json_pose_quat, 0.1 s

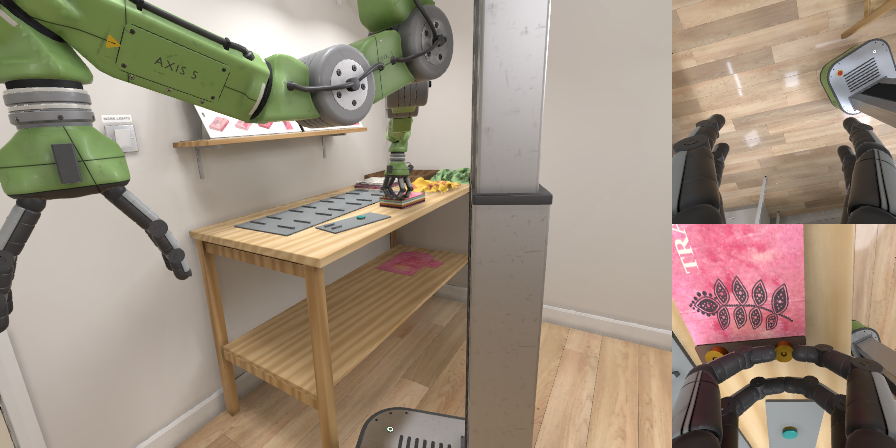R 194 -652 38, 5 10 -99, -86 52 0, 14, tips 19 -14 130, 18 15 130, -18 5 129, -18 -5 129. L 291 509 194, 0 0 -100, -56 -83 0, 126, tips 18 74 147, 18 -74 147, -18 -74 147, -18 74 147. Base. Camera -43 743 324, 32 -91 -25, -95 -31 -7
{"right": {"position": [0.194, -0.652, 0.038], "rotation": [0.048, -0.490, 0.870, 0.029], "gripper": 0.014, "thumb": [0.019, -0.014, 0.130], "index": [0.018, 0.015, 0.130], "middle": [-0.018, 0.005, 0.129], "ring": [-0.018, -0.005, 0.129]}, "left": {"position": [0.291, 0.509, 0.194], "rotation": [0.000, -0.955, 0.295, 0.000], "gripper": 0.126, "thumb": [0.018, 0.074, 0.147], "index": [0.018, -0.074, 0.147], "middle": [-0.018, -0.074, 0.147], "ring": [-0.018, 0.074, 0.147]}, "base": [0.000, 0.000, 0.000]}

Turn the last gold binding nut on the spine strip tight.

{"right": {"rotation": [0.047, -0.491, 0.869, 0.028], "gripper": 0.015, "thumb": [0.019, -0.015, 0.130], "index": [0.018, 0.016, 0.130], "middle": [-0.018, 0.006, 0.129], "ring": [-0.018, -0.006, 0.129]}}
